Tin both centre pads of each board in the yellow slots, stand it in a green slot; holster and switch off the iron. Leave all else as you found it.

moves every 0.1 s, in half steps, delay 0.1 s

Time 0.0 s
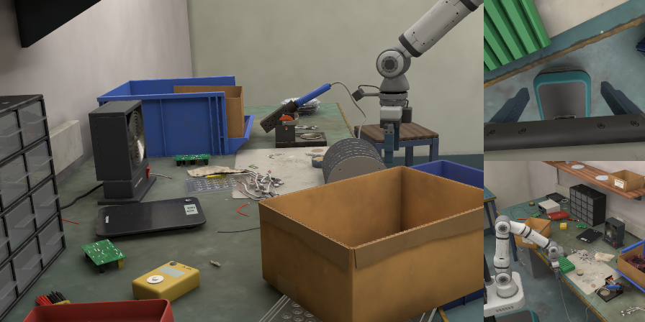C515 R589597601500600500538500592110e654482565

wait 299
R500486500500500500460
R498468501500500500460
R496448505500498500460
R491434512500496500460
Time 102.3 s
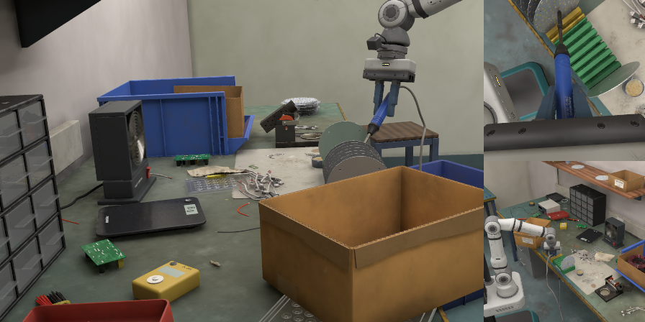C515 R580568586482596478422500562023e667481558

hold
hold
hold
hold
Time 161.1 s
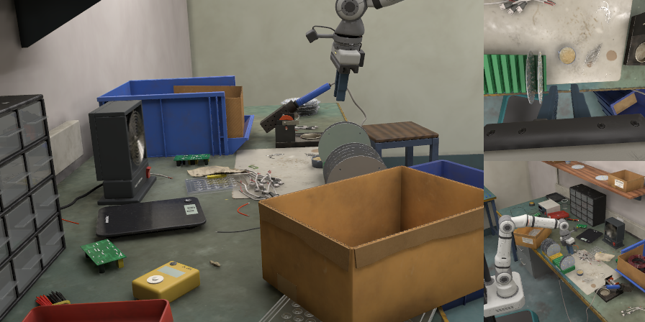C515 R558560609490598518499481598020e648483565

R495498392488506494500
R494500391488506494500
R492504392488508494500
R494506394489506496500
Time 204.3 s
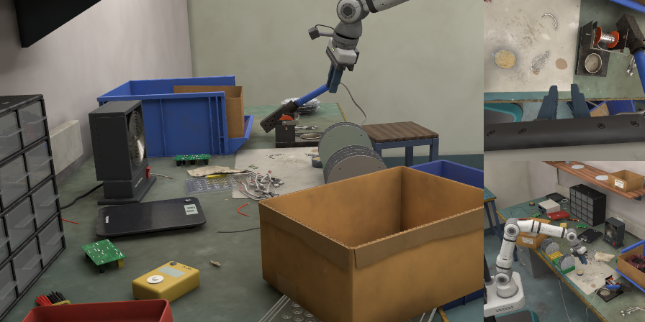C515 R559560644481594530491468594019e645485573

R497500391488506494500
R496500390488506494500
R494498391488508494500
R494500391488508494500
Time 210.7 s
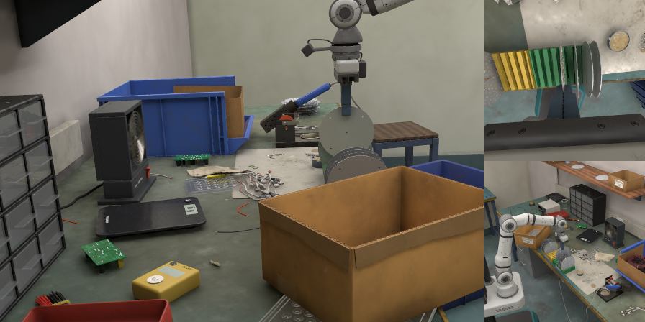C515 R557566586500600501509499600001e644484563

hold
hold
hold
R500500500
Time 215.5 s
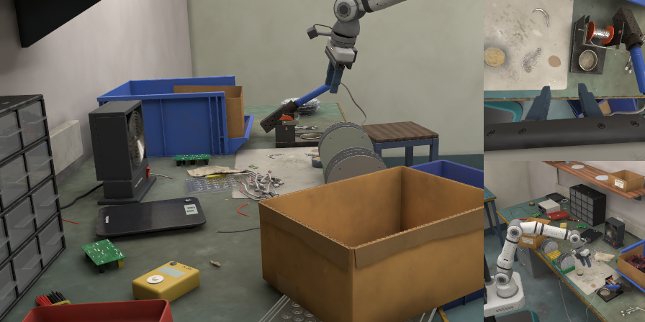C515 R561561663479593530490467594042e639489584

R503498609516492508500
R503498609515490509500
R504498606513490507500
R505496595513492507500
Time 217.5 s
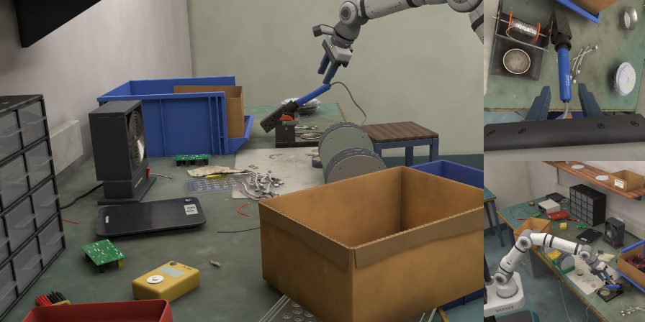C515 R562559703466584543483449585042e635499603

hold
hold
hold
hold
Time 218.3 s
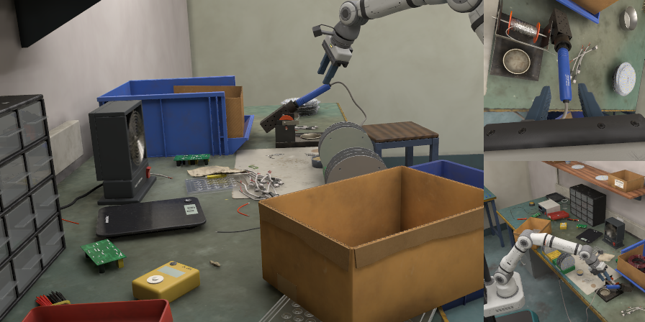C515 R562561704466584543483449585042e634500604

R482540522500502500500
R483546523
R483544523
R486534518
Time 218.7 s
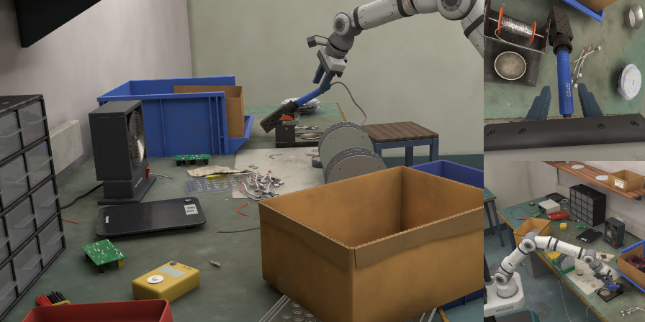C515 R558570709467584543484450585042e630505610

R490528513
R493520511
R495514509
R496506505
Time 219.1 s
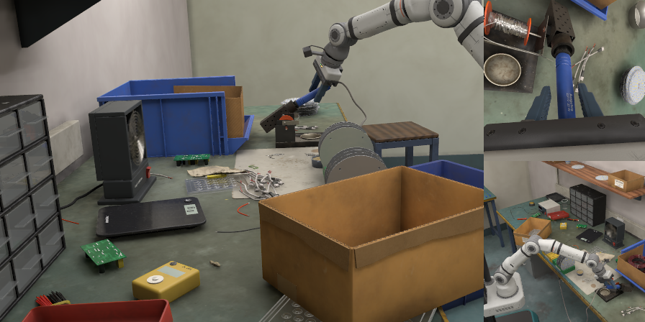C515 R556575712467584543484450585042e628508612

hold
hold
R502500499500500500460
R500500500500500500460
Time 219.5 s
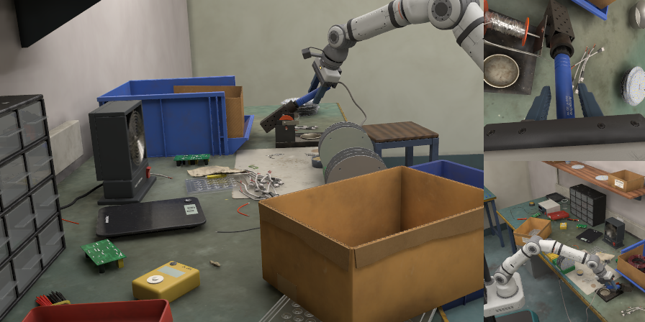C515 R555576712467584544484449585042e628509613

R500500500500500500460
R500500500500500500465
hold
hold
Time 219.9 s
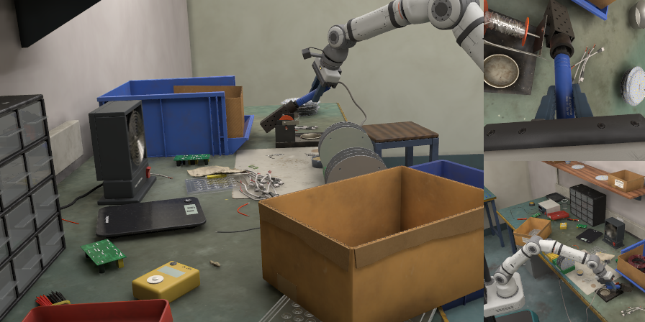C515 R555576712467584544484449585023e628509613

hold
hold
hold
hold
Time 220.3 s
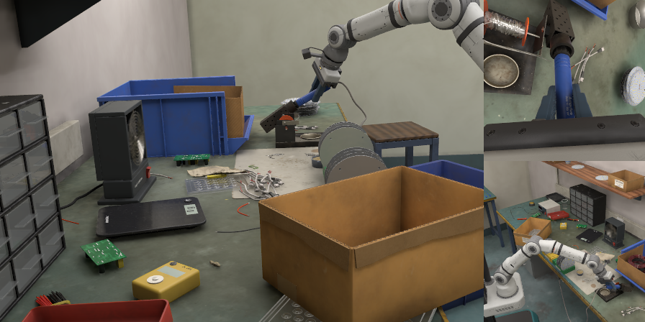C515 R555576712467584544484449585022e628509613

hold
hold
hold
R512494499
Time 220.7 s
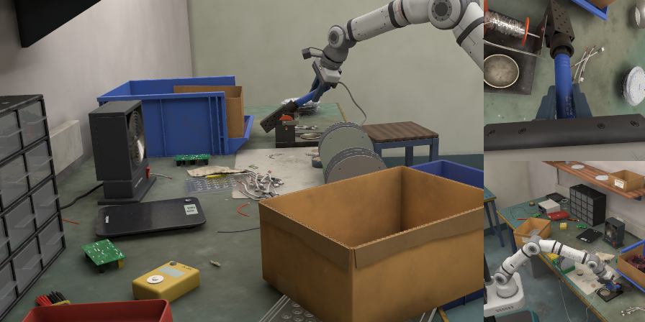C515 R555576712467584544484449585022e628509613

R525486496
R538478493
R548472493
R562464492
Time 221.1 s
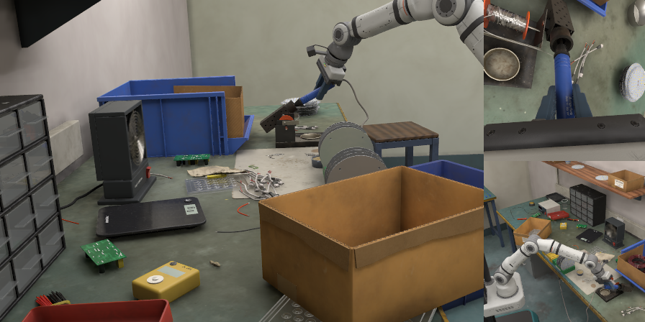C515 R561573711467584544484449585022e633504610

R574458491
R575458490
R569462492
R554470494
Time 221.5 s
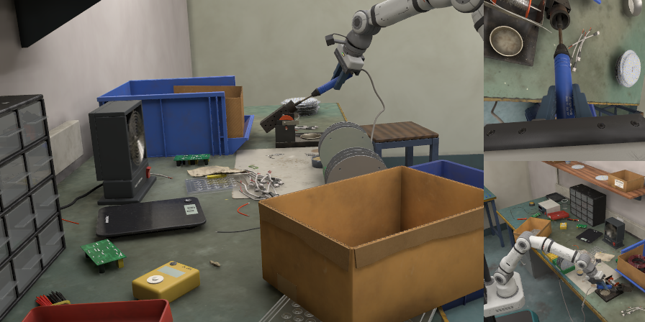C515 R575566710467583544484449585022e640498605

R536478495
R518490497
hold
R500500500
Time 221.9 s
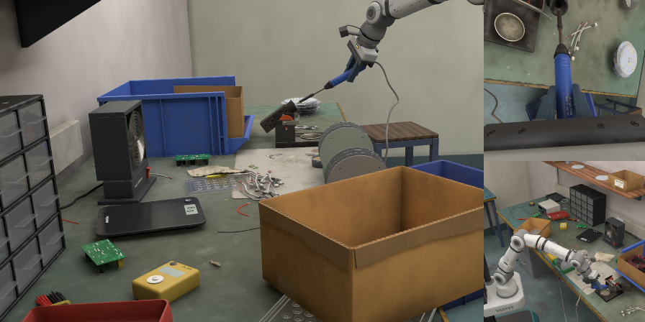C515 R583561708467584544484449585022e645495602

hold
hold
hold
hold
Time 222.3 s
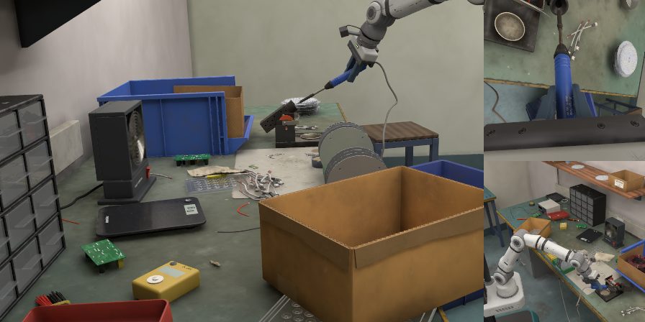C515 R583561708467584544484449585022e645495602

hold
hold
hold
hold
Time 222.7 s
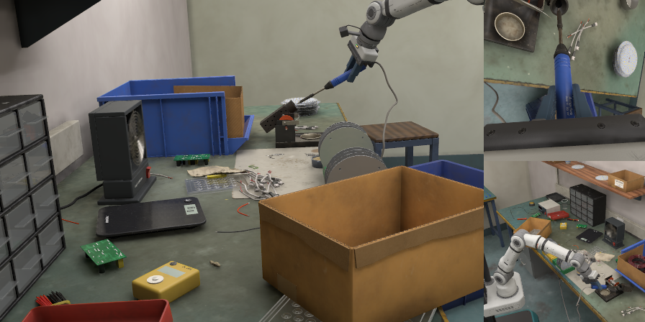C515 R583561708467584544484449585022e645495602

hold
R499500486
R498502468
R495504448
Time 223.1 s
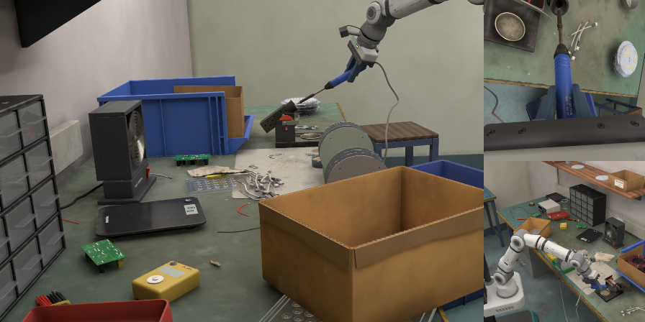C515 R583562706467584543484450585022e645494600

R494508436
R493510432
R492510438
R490514457
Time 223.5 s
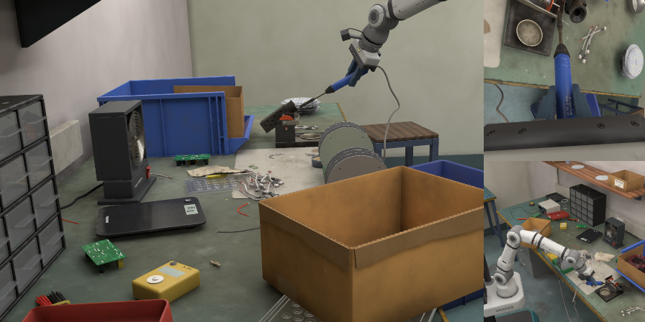C515 R581563693467583544484449585022e648489590

R487518477
R493518491
R498514494
R502508496
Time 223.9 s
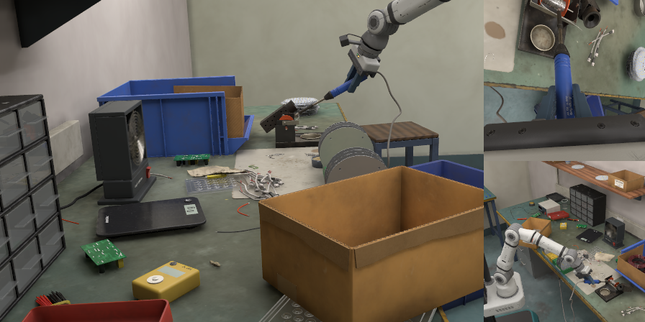C515 R579567689467584544484449585022e647489589

R502504496
R502502496
R501500494
hold
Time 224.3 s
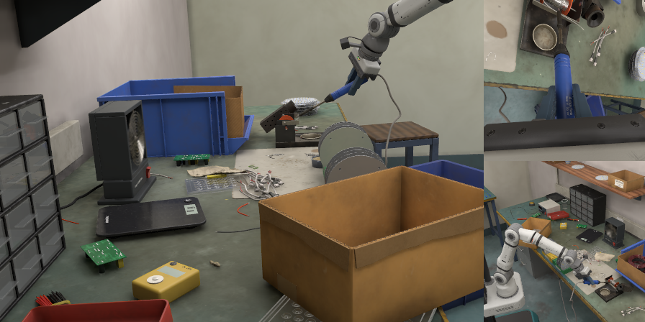C515 R580568688467584544484449585022e647489589

R499500496
R499500496
R501500494
hold
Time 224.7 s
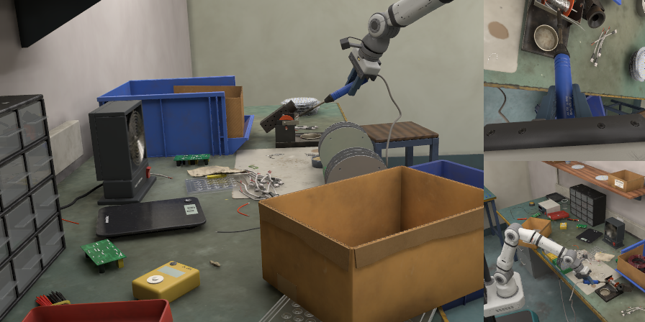C515 R579568687467583544484449585022e648488588

R499498496
R499498496
R501500494
R501500494
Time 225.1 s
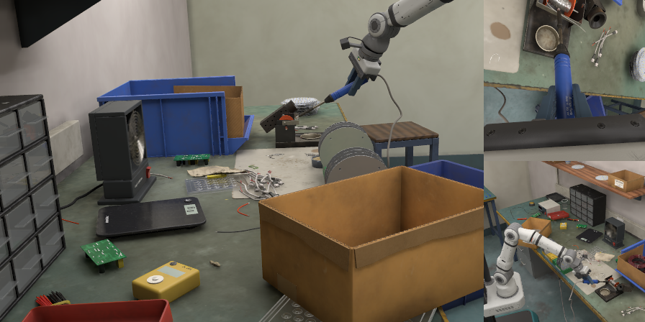C515 R579568686467584544484449585022e648488588

hold
R499498496
R499500496
R501500494
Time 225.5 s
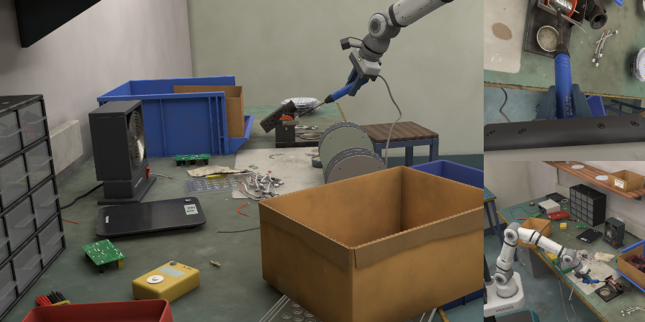C515 R579568685467584544484449585022e648488587

R501500494
R501498494
R499498496
hold
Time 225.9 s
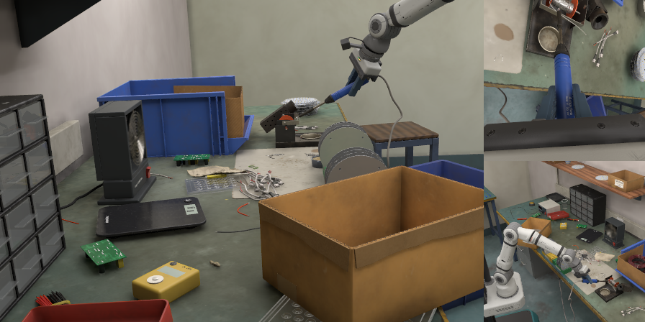C515 R579568684467583544484449585022e648488587

hold
hold
hold
hold
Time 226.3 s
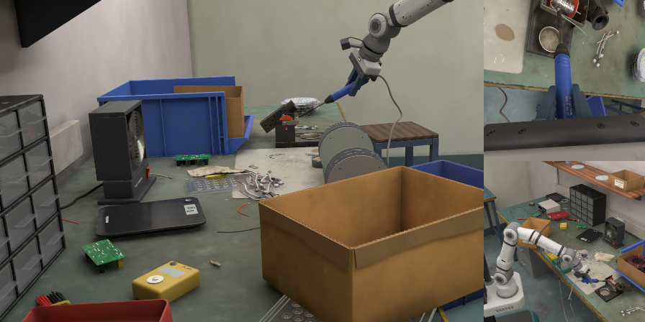C515 R579568684467584544484449585022e648488586

hold
R500490497
R502480493
R511468484
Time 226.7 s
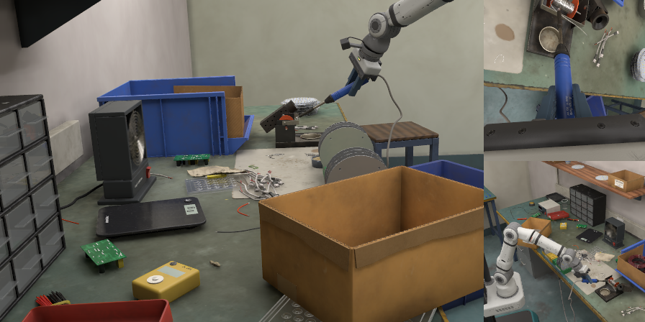C515 R579568684467584544484449585022e648487586

R523464474499498498500
R536460465496494498500
R544462459492488496500
R549468455488482494500
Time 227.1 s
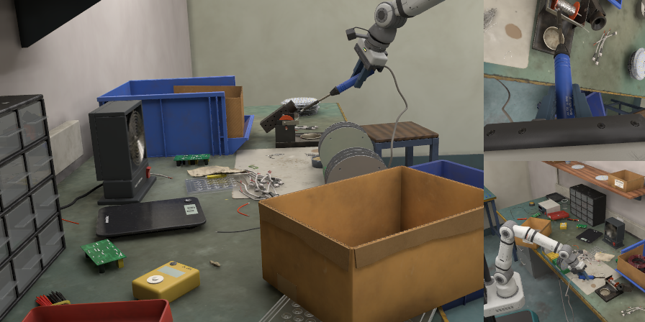C515 R584560679467584542482450585022e653485580

R549474455484478492500
R547476456483478491500
R544478456483476491500
R541480455483476491500
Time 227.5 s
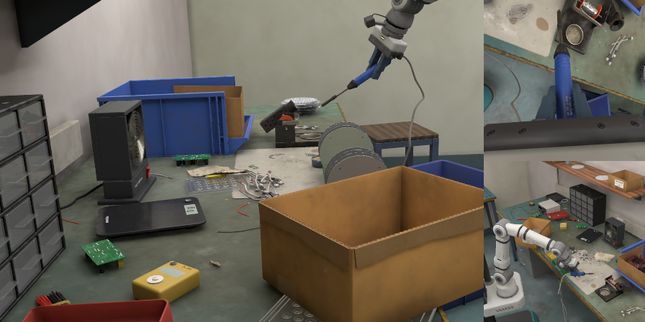C515 R594554669466590528467461586022e659483574

R540482454484476492500
R536484452484478492500
R534486449484478492500
R528490445484478492500
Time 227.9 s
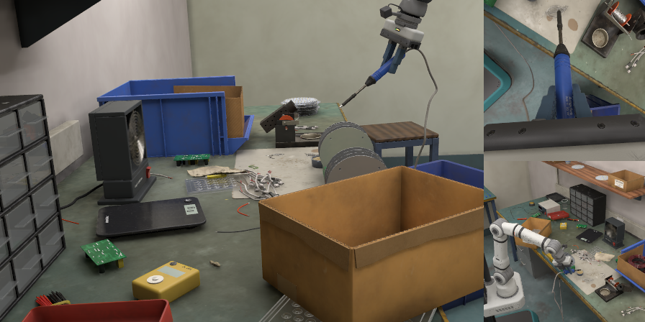C515 R602551659468594511450473582022e662482570

R524494439484480492500
R516496432487480493500
R509498427487482493500
R503502422488484494500
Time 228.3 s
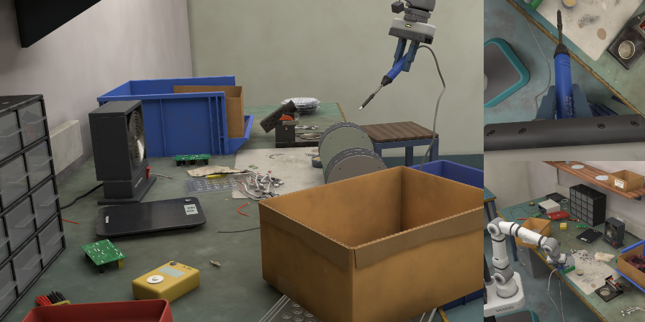C515 R607549646472596496437485576022e665481566

R495506418489486496500
R491506413492488496500
R487508411492490496500
R485512408492490496500
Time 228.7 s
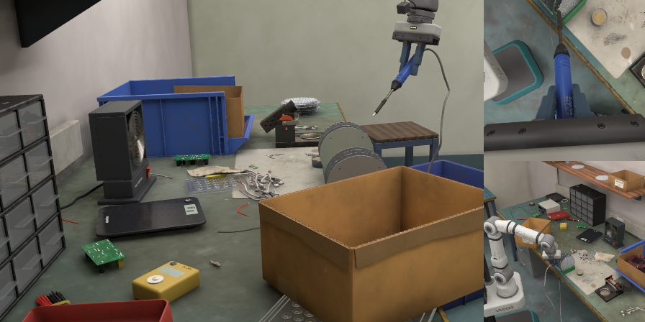C515 R607550628477596486428492569022e668481558

R482514408493492498500
R479516407494494499500
R476520407496494498500
R473524407496494498500
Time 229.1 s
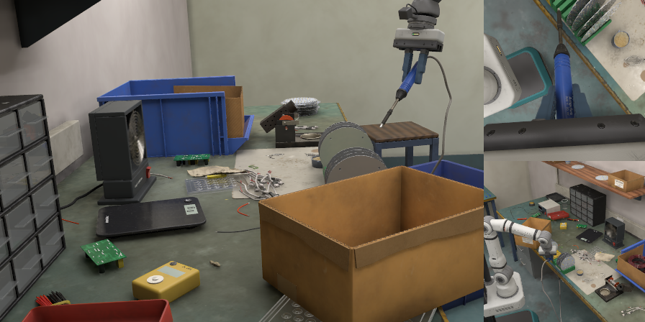C515 R602554606480596481424497565022e676481550

R472524408496496498500
R475522416
R478520429497498500500
R482514448
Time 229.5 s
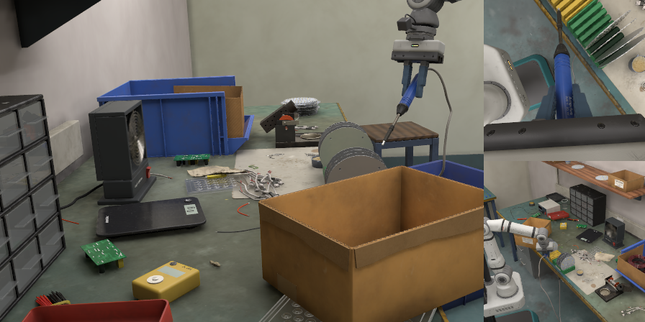C515 R597559589482596479422499563022e681482548

R487510467
R495504484
R498500494
hold
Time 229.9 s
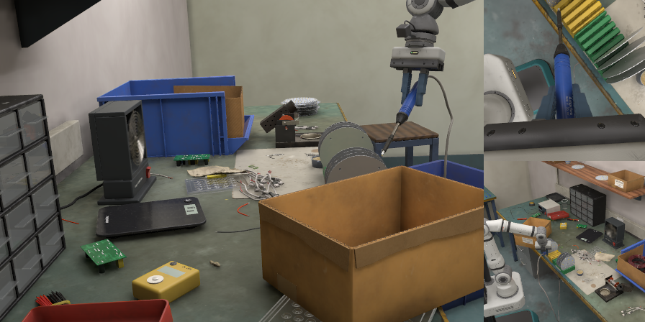C515 R595562581482596478422500562022e683482549

hold
hold
hold
hold
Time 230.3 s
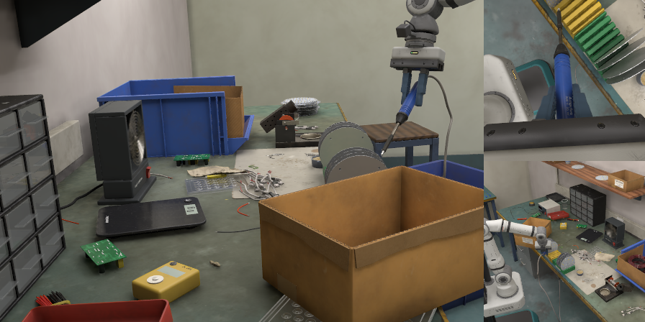C515 R594561581482596477422500562022e683482549

hold
hold
hold
hold
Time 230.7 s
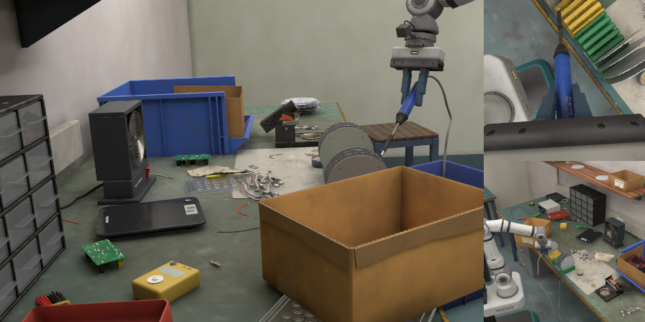C515 R594561581482596477422500562022e683482549

hold
hold
hold
hold
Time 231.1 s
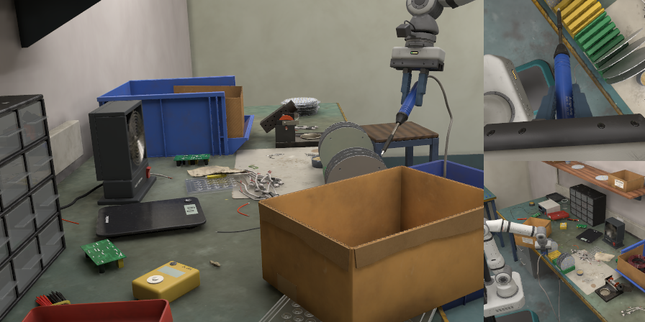C515 R594561581482596477422500562022e683482549

hold
hold
R488502494
R475508487
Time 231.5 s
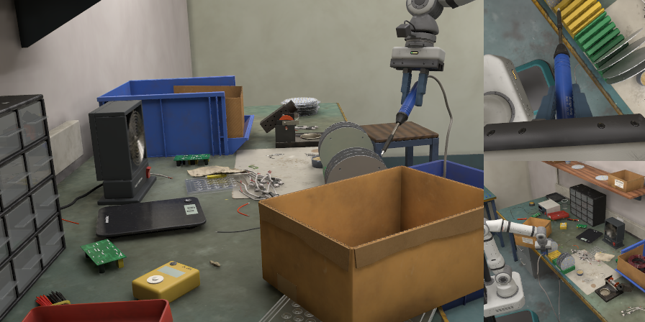C515 R594561581482596477422500562022e682482549

R458514479
R450516475
R449514474
R456514476
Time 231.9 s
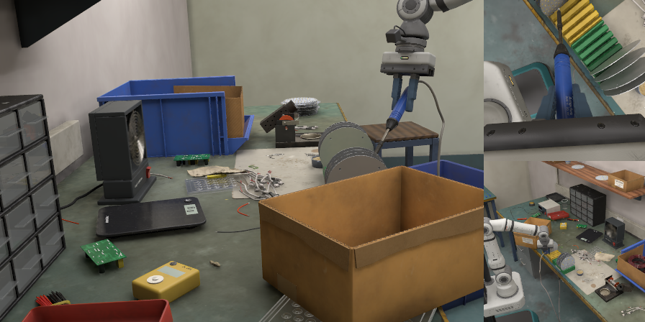C515 R587564577482596478422500562022e678481553

R470512480
R483508485
R490504487
R493504488
